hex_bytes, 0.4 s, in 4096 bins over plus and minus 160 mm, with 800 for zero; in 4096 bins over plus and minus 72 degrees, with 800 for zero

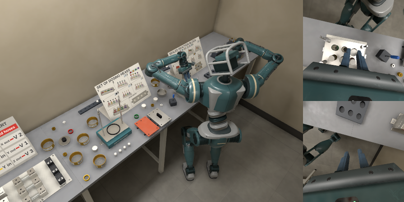R 699 1089 1539, 0 100 0, 33 0 94, 27. L 301 1126 1374, 31 89 -34, -75 1 -66, 19. Base. Camera 2094, 0 71 71, 100 0 0

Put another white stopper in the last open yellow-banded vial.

800800800800800800C137EF84D8857D4803857E23800800800
